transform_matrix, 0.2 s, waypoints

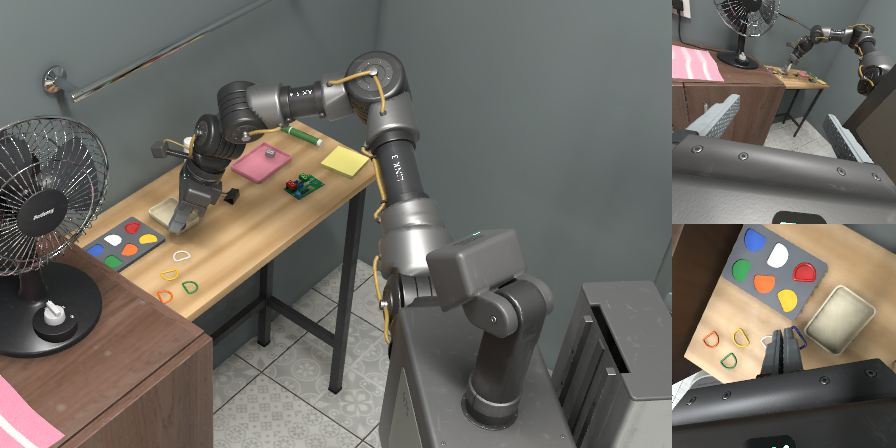R 432 -662 52, 39 4 -92, -2 -100 -5, 2. L 372 81 202, 11 -99 -11, -99 -12 11, 110. Camera 401 718 1252, -14 -74 -65, -99 13 8
right matrix: 0.920 -0.020 0.391 0.432 -0.038 -0.999 0.038 -0.662 0.390 -0.050 -0.919 0.052; gripper: 0.002
left matrix: 0.121 -0.987 0.108 0.372 -0.092 -0.120 -0.988 0.081 0.988 0.110 -0.106 0.202; gripper: 0.110

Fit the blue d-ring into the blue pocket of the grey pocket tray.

right matrix: 0.897 0.189 0.400 0.486 0.138 -0.979 0.153 -0.660 0.420 -0.083 -0.904 0.054; gripper: 0.000
left matrix: 0.121 -0.987 0.107 0.372 -0.092 -0.119 -0.989 0.081 0.988 0.110 -0.105 0.203
